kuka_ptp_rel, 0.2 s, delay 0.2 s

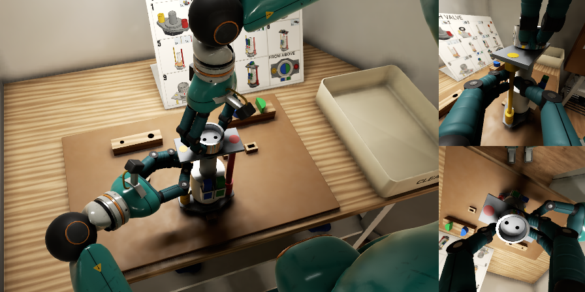R joints 120 56 -100 105 -66 73 156, 434 -112 248, 0 0 -100, 0 100 0, 44, tips 0 -30 146, 12 31 146, -12 31 147. L joints 35 -3 2 94 -108 86 -150, 458 -64 177, 4 -98 -21, -100 -4 0, 2, tips 0 10 145, 12 -9 147, -12 -10 147. Torso joints 478. Base. Camera 145 207 770, 39 -47 -79, -72 -69 6

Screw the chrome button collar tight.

R: GRIP(45.9)
R: SET_thumb({thumb_x 0.0, thumb_y -12.6, thumb_z 2.2})
R: SET_index({index_x 0.0, index_y 10.3, index_z 1.9})
R: SET_middle({middle_x 0.0, middle_y 10.4, middle_z 1.5})
L: GRIP(0.0)
